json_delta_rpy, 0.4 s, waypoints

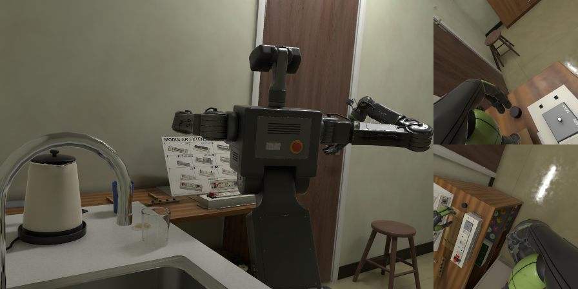R 238 -318 332, 8 94 -33, 34 -34 -88, 96, tips 15 -12 123, 21 106 124, 4 106 125, -13 107 122, -28 104 102. L 509 -77 97, 0 0 -100, -36 93 0, 40, tips 15 -20 125, 23 -74 125, 7 -74 125, -10 -40 66, -21 -39 60. Base. Camera -1418 559 534, 96 -23 -14, -23 -97 6

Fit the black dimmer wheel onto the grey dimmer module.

{"right": {"thumb": {"thumb_x": 0.0, "thumb_y": 0.1, "thumb_z": 0.0}, "index": {"index_x": 0.0, "index_y": -0.1, "index_z": 0.0}, "middle": {"middle_x": 0.0, "middle_y": -0.1, "middle_z": 0.0}, "ring": {"ring_x": 0.0, "ring_y": -0.1, "ring_z": 0.0}, "little": {"little_x": 0.0, "little_y": -0.1, "little_z": 0.0}}, "left": {"position": {"x": 26.4, "y": -40.3, "z": -25.7}, "rotation": {"roll": -0.6, "pitch": -0.4, "yaw": 27.6}, "thumb": {"thumb_x": -0.1, "thumb_y": -0.2, "thumb_z": 0.0}, "middle": {"middle_x": 0.0, "middle_y": 0.2, "middle_z": -0.1}, "ring": {"ring_x": -0.1, "ring_y": -0.1, "ring_z": 0.0}, "little": {"little_x": 0.3, "little_y": 0.1, "little_z": 0.1}}}
